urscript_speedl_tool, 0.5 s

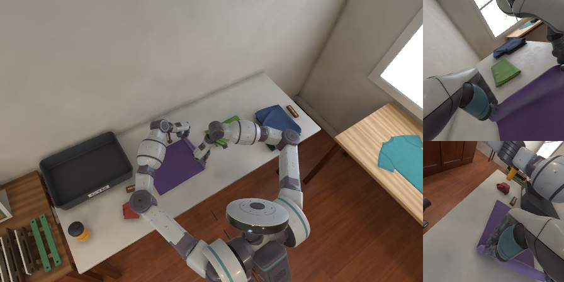R 66 1448 795, 11 99 7, -85 13 -52, 1, tips 22 43 154, 32 63 155, 6 65 155. L -51 1450 973, 17 98 13, -79 21 -57, 0, tips 19 -45 154, 25 -66 155, 5 -62 155. Base. Camera 1546, 7 84 54, 100 -8 0

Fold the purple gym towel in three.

speedl(in_tool([0.004, 0.106, -0.016, 0.23, 0.00, -0.01]), a=5) # right
rq_move(255) # right
set_thumb([0.000, 0.000, 0.000]) # right
set_index([0.000, 0.000, 0.000]) # right
set_middle([0.000, 0.000, 0.000]) # right
speedl(in_tool([-0.007, 0.107, -0.026, 0.22, 0.00, 0.00]), a=5) # left
rq_move(254) # left
set_thumb([0.000, 0.000, 0.000]) # left
set_index([0.000, 0.000, 0.000]) # left
set_middle([0.000, 0.000, 0.000]) # left
set_base([0.000, 0.000, 0.000])
